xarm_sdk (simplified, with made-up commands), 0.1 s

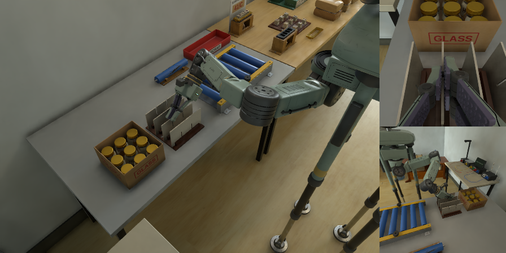R 633 366 101, 4 78 -62, 100 -5 0, 2. Base. Camera 66 881 880, 46 -49 -74, -76 -65 -4
arm.set_servo_cartesian([633.3, 365.9, 101.5, -179.6, -51.4, 86.9])
arm.set_gripper_position(15)
base.move(0.0, 0.0, 0.0)

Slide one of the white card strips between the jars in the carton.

arm.set_servo_cartesian([633.3, 366.0, 110.5, -179.6, -51.4, 86.9])
arm.set_gripper_position(0)
base.move(-0.1, 0.1, 0.0)
